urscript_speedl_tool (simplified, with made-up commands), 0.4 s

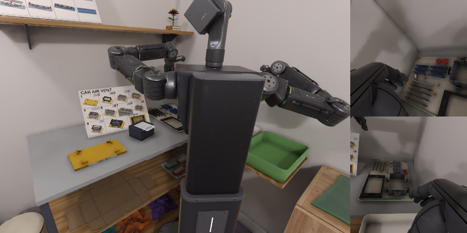R 393 254 954, -50 85 -15, -25 2 97, 81, tips 13 -10 103, 18 89 104, 3 90 105, -11 90 102, -24 88 86. L -18 230 1149, 0 100 0, 7 0 -100, 81, tips 13 10 103, 18 -89 104, 3 -90 105, -11 -90 102, -24 -88 86. Base. Camera 578, 1 40 92, 100 -4 0

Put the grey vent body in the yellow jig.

right: speedl(in_tool([-0.001, -0.001, 0.000, 0.00, 0.00, 0.00]), a=5)
right: rq_move(0)
right: set_thumb([0.000, 0.000, 0.000])
right: set_index([0.000, 0.000, 0.000])
right: set_middle([0.000, 0.000, 0.000])
right: set_ring([0.000, 0.000, 0.000])
right: set_little([0.000, 0.000, 0.000])
left: speedl(in_tool([0.001, 0.000, 0.000, 0.00, 0.00, 0.00]), a=5)
left: rq_move(0)
left: set_thumb([0.000, 0.000, 0.000])
left: set_index([0.000, 0.000, 0.000])
left: set_middle([0.000, 0.000, 0.000])
left: set_ring([0.000, 0.000, 0.000])
left: set_little([0.000, 0.000, 0.000])
set_base([0.116, -0.039, -0.373])
